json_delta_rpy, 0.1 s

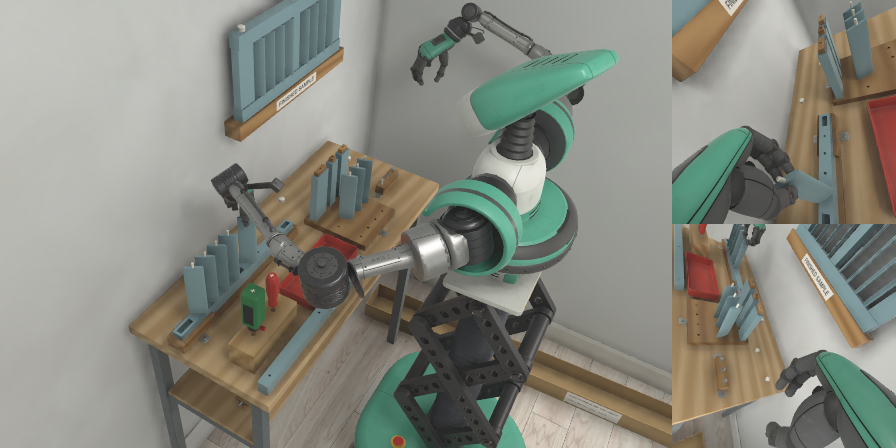R 398 -480 318, 0 0 -100, 70 72 0, 37, tips 14 21 124, 24 73 125, 6 74 126, -10 40 66, -22 39 60. L 564 222 202, -5 2 -100, -52 86 4, 10, tips 15 -35 125, 22 -61 124, 3 -60 123, -10 -40 67, -22 -39 60. Base. Camera -171 1174 1291, 33 -66 -68, -86 -50 6

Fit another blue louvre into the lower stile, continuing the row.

{"left": {"position": {"x": -0.8, "y": -0.3, "z": 1.6}, "grip": 0.16, "index": {"index_x": 1.0, "index_y": -0.6, "index_z": 1.0}, "middle": {"middle_x": 2.0, "middle_y": -1.6, "middle_z": 2.0}}}
